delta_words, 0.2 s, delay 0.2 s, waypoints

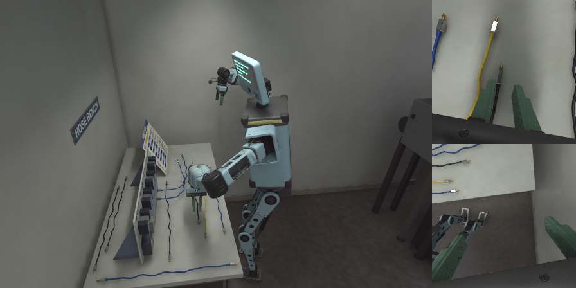R 27 657 1831, -15 99 -4, -24 0 97, 110. L -95 1010 1076, 5 86 -51, -99 0 -11, 25. Base. Camera 1085, 0 49 87, 100 -1 0

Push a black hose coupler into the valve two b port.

R right 0 L right 3 down 5 near 1 ccw 1 B500500500
